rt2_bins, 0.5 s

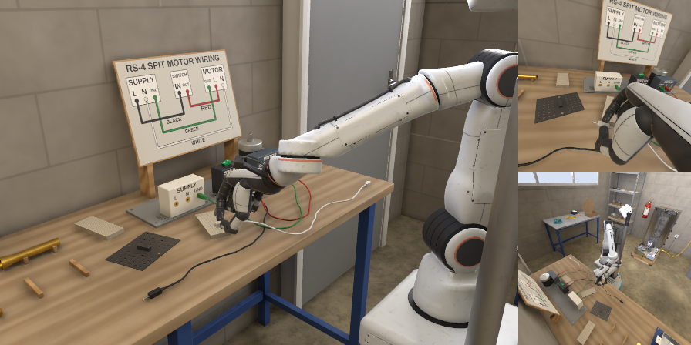R 492 316 913, 28 34 -90, 89 -45 10, 0, tips 24 51 154, 26 79 156, 9 64 89, -14 61 79, -31 59 72. Base. Camera -216 930 1407, 64 -68 -36, -73 -68 -1

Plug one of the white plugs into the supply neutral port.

0 162 107 130 122 116 54 255 128 128 128 128 127 128 128 128 128 128 128 128 128 128 128 128 128 128
